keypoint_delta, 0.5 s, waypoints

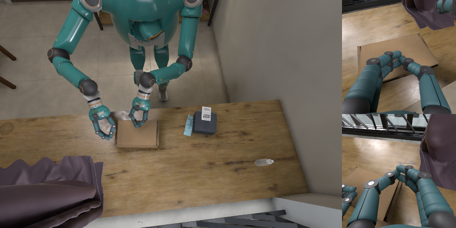R -251 812 171, 30 54 -79, -94 0 -35, 0, tips 0 -6 144, 12 2 146, -12 2 146. L -133 864 245, -24 65 -72, -95 0 32, 0, tips 0 6 144, 12 -3 146, -12 -2 146. Base. Camera 1354, 5 94 33, 100 -5 0

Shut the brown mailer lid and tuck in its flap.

R494496503504501501495501498t500500500i500500500m500500500 L500529506500500499500500499t500498500i500501500m500500500 B501500500
